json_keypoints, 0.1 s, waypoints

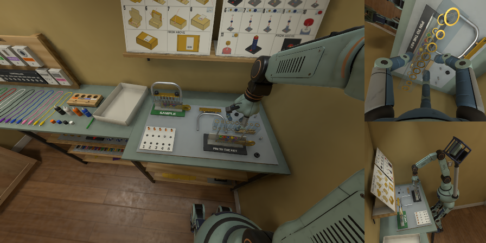R 402 3 219, -2 2 -100, 100 -3 -2, 45, tips 0 -35 147, 24 16 145, -22 16 145. Base. Camera 47 217 665, 60 6 -80, 10 -100 0
{"arm": {"points": [403.9, 0.5, 339.4, 369.6, 4.3, 220.0, 434.3, 2.5, 218.9], "thumb": [0.0, -35.2, 146.9], "index": [23.6, 15.9, 144.6], "middle": [-22.4, 15.9, 144.8]}, "base": [0.0, 0.0, 0.000]}

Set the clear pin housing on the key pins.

{"arm": {"points": [403.6, 2.7, 338.1, 377.3, 5.2, 218.4, 427.4, 3.9, 217.8], "thumb": [0.0, -22.8, 143.3], "index": [20.4, 9.1, 142.6], "middle": [-17.3, 6.2, 141.8]}}
